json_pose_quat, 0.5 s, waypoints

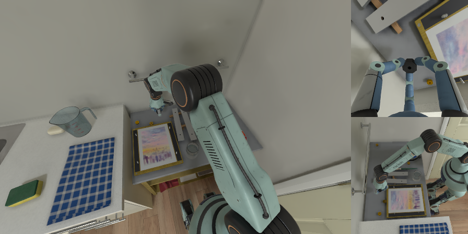R 603 164 90, 14 -3 -99, -48 87 -10, 27, tips 0 -20 146, 19 10 146, -20 11 146. Base. Camera 46 191 700, 61 -16 -78, -25 -97 0
{"arm": {"position": [0.603, 0.164, 0.090], "rotation": [0.061, -0.253, 0.965, -0.033], "gripper": 0.027, "thumb": [0.000, -0.020, 0.146], "index": [0.019, 0.010, 0.146], "middle": [-0.020, 0.011, 0.146]}, "base": [0.000, 0.000, 0.000]}

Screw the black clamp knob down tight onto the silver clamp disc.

{"arm": {"position": [0.496, -0.003, 0.102], "rotation": [0.053, -0.235, 0.970, -0.033], "gripper": 0.012, "thumb": [0.000, -0.005, 0.138], "index": [-0.001, -0.001, 0.135], "middle": [-0.001, 0.000, 0.135]}}
